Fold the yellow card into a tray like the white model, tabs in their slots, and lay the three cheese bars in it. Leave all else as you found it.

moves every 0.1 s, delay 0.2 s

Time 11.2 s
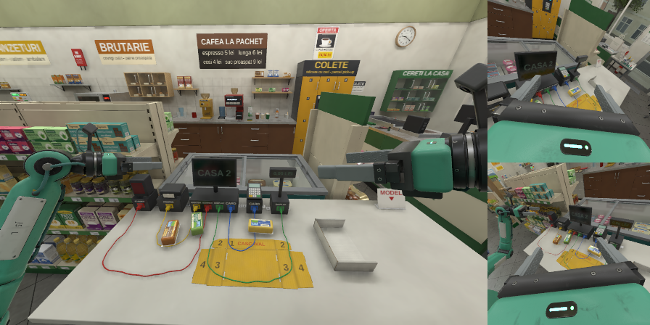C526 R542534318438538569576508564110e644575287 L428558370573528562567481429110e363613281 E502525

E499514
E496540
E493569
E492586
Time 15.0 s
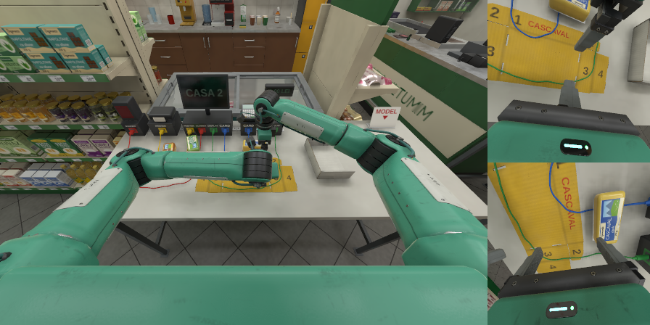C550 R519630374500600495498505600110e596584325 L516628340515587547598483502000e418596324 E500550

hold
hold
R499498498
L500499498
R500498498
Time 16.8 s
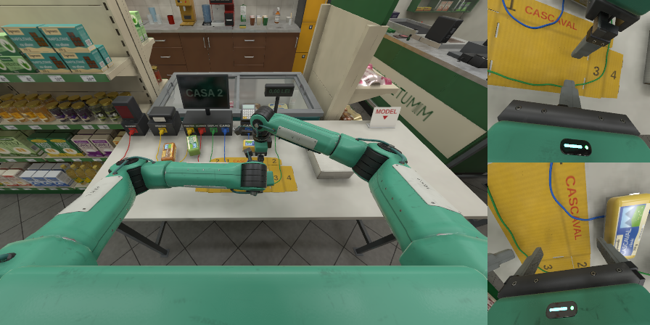C550 R517644371500600495499505600110e595591323 L514643342515587547598483502000e415604320 E500550

R500508499 L501510502
R500507499 L500510502
R499505499 L500508501
L500507501500499501500e501500501
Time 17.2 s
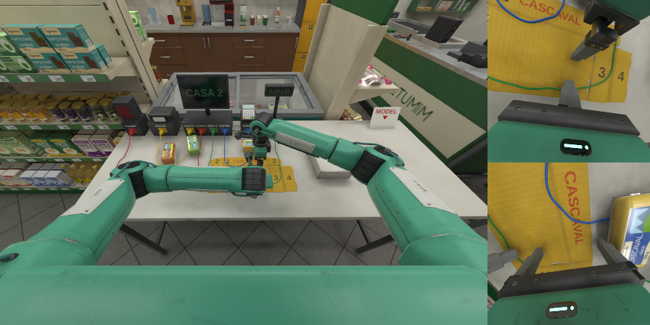C550 R517649371500600495499505600110e595593323 L515649343515587547598482501000e415606319 E500550

hold
R500502499
hold
R500503499 L500508501
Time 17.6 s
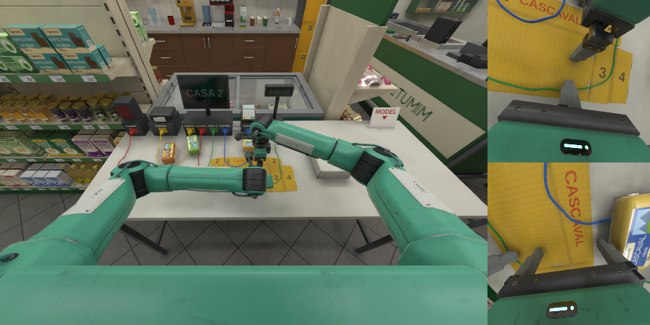C550 R517650372500600496499504600110e595593324 L515649344514587548598483502000e415605320 E500550

R499505498
R499506496 L500509502
R499506492
R499506490
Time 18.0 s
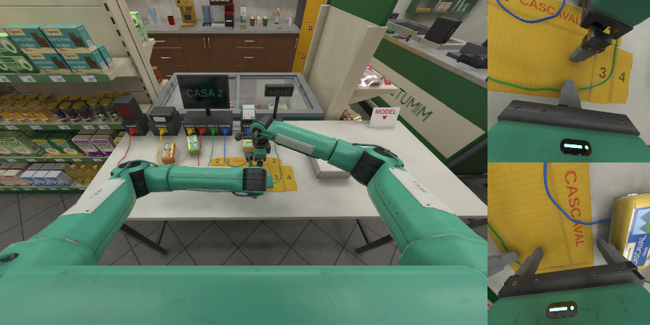C550 R517650372500600498499502600110e595593324 L515649344514587548599483502000e415605321 E500550

R499506489
R500504491
R500502492
R500499493 L500509502500500500500
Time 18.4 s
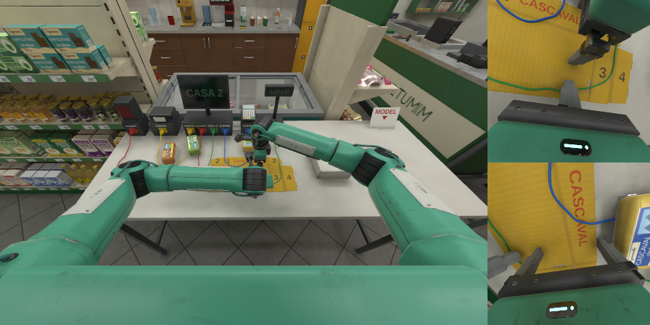C550 R517650370500600498499502600110e596594323 L515649344514587548599483502000e415605320 E500550

R500497493
R500493493
R499491493
R499491492
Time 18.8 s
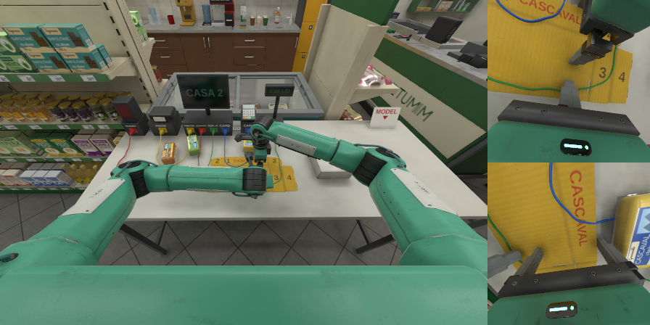C550 R517648369500600498499502600110e596593323 L515649343515587548598483502000e415605320 E500550

R500491492
R500493492
R500496493
R500501496
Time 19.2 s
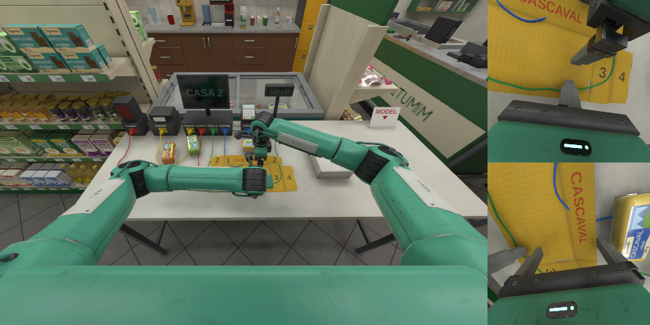C550 R517645368500600498499502600110e597592323 L515649343515587548598483502000e415605320 E500550

R500506502
R499510506
R500511506
R501509504
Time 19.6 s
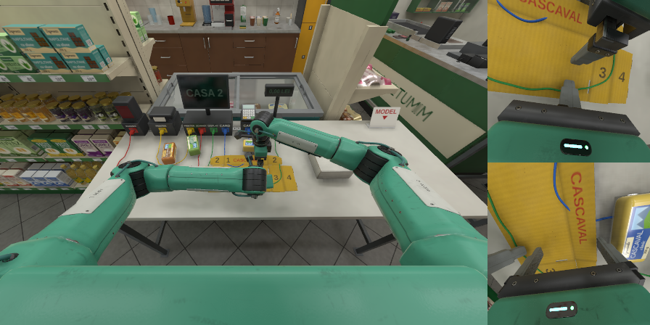C550 R516646369500600497499503600110e596592324 L515649344514587548598483502000e415605320 E500550

R500506499
R500503495
R501501493
R501497494
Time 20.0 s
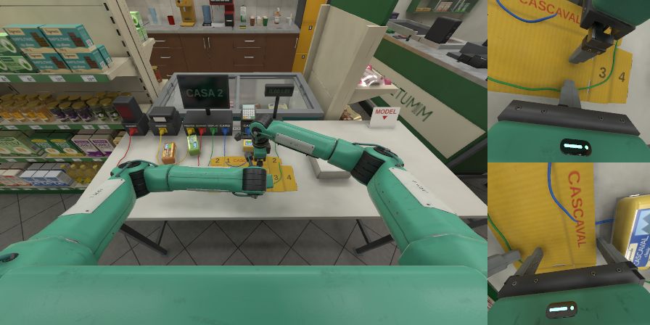C550 R516649370500600496499504600110e595593324 L515649344514587548598483502000e415605320 E500550

R501494493
R500491492
R501489491
R501490489
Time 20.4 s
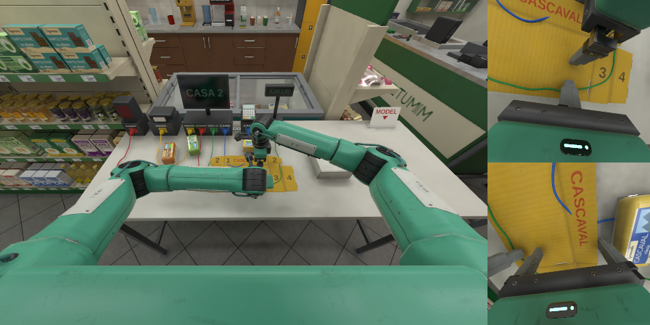C550 R517647369500600497499503600110e596593323 L515649343515587548598482502000e415605320 E500550

R501491488
R501493488
R501495487
R501498489498500501500
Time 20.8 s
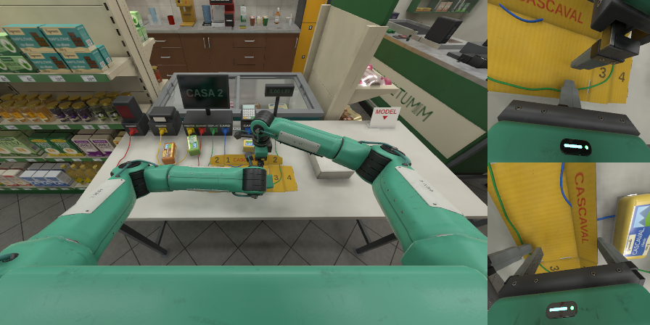C550 R517642366500600497499503600110e598591323 L515649343515587548598482502000e415605320 E500550

R501501492498500505500
R501503497499500509495
R501505501499500511500
R501507503499500512476
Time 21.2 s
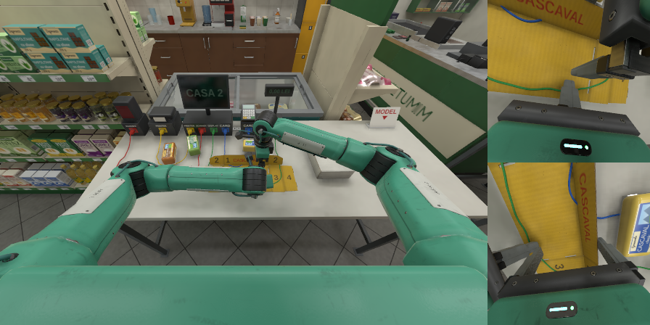C550 R517641363495600498498502600110e601591322 L515649344515587548598482502000e415605320 E500550

R501509506500501513500
R501511507500501513476
R500510510500500512500
R500509510501500510471
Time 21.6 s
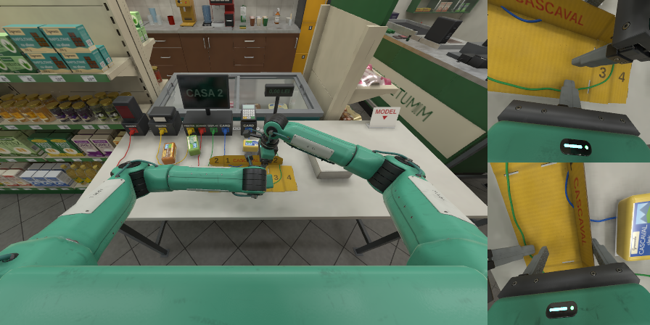C550 R517644366476597499499501600077e607596317 L515649344514587548598483502000e415605320 E500550

R500506509501501508500
R501504505
R500501503500500502500
R500500501
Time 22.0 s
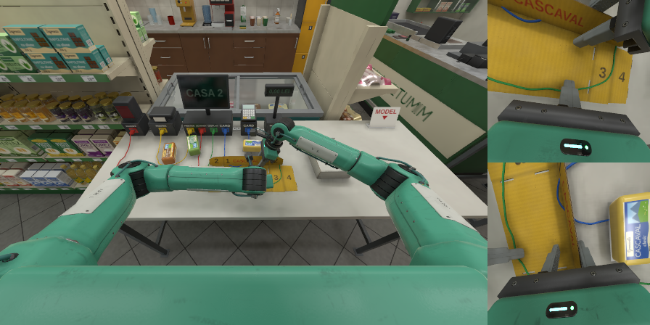C550 R516647370464593500499500600037e609600314 L515649344514587548598483502000e415605320 E500550

hold
R500500499500500500479
hold
hold
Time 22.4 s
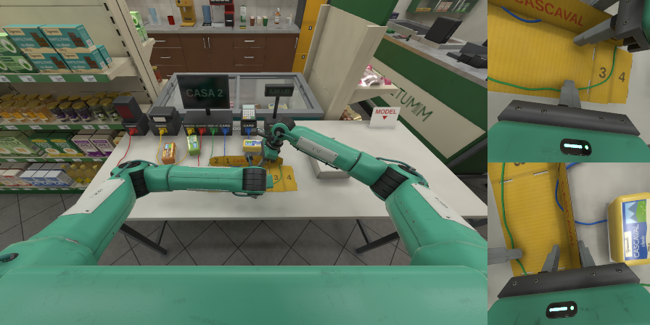C550 R516647370463593499499500600035e609600313 L515649344514587548598483502000e415605320 E500550

hold
R501501500500500500483
hold
hold
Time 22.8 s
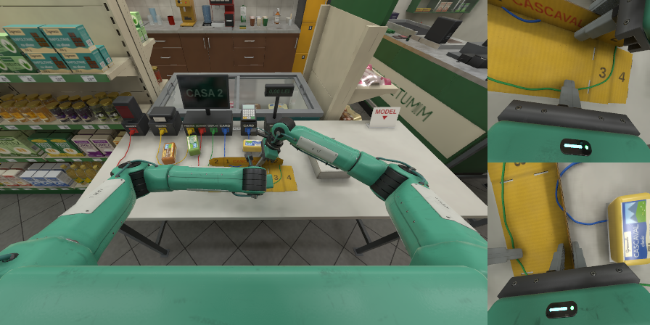C550 R516647370463593499499500600007e609600313 L515649344514587548598483502000e415605320 E500550

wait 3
R500500498 L499495501
L496481501499500500500
L480469505498500499500
L461466509495501497500
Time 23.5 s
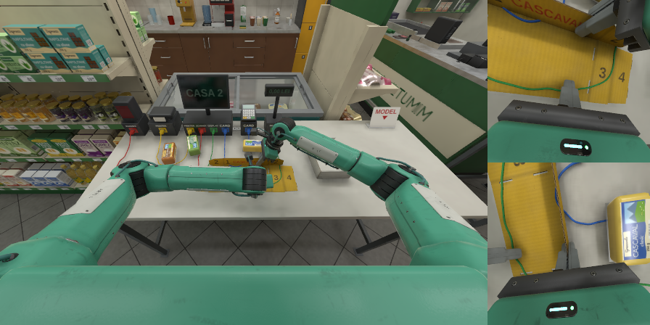C550 R516647370463593500499500600001e609600313 L515648343514587547599483502000e415605320 E500550

L447474514493502496500e442478488
L441483518493502496500e439478481
L441488521492502496500e442481476
L444489524492502496500e450482475
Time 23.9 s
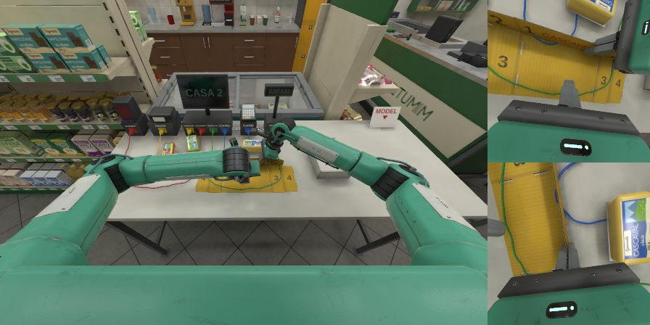C550 R516647370463593499499500600001e609600313 L500636347518589541598480502000e399597318 E500550

L451491534491502498500
L458495543491502499500
L465505546491502500500
L471515542493502500500
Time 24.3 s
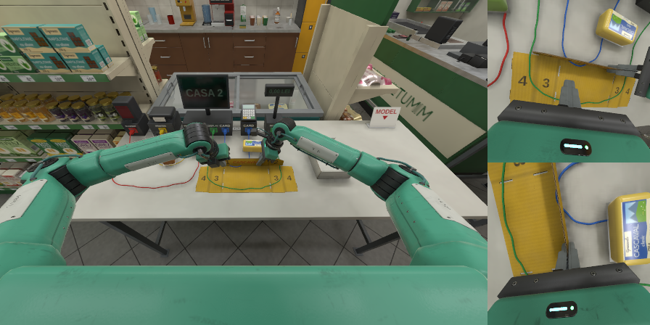C550 R517647370463593499499500600001e610600313 L476631359524593529597475502000e378589309 E500550

L484527525496501500500
L495534506
L500527490
L500513480
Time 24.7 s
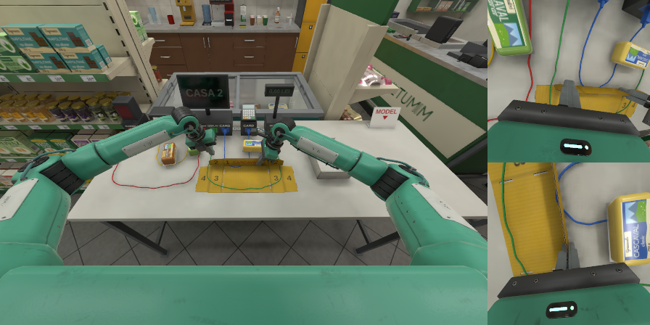C550 R516647369463593499499501600001e610600312 L464637376525595518596474502000e377588308 E500550

L501504473
L505501469
L517500470
L528500475e511504508
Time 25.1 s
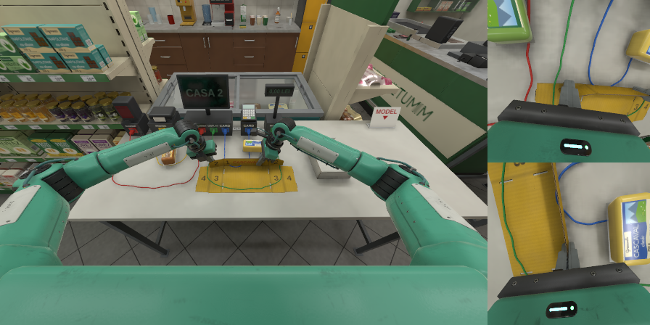C550 R516647370463593499499500600001e610600312 L464645367525595518597474502000e374592303 E500550

L533500485
L531499495
L526499504
L521499509
